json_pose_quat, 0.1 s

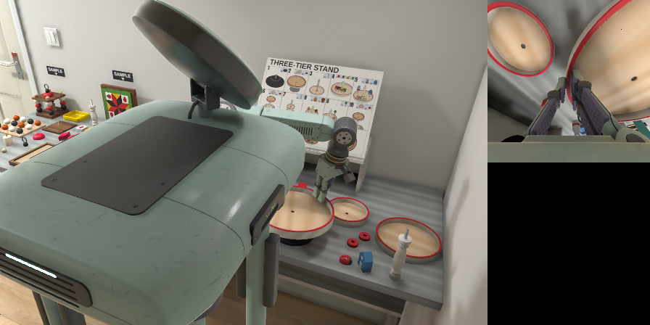R 644 -139 107, 8 19 -98, -87 49 2, 9. Base. Camera -429 -346 816, 79 36 -49, 42 -91 1
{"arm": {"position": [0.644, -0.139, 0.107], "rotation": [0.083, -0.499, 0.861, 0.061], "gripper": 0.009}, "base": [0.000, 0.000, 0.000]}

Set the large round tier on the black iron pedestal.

{"arm": {"position": [0.650, -0.144, 0.102], "rotation": [0.082, -0.498, 0.861, 0.061], "gripper": 0.000}}
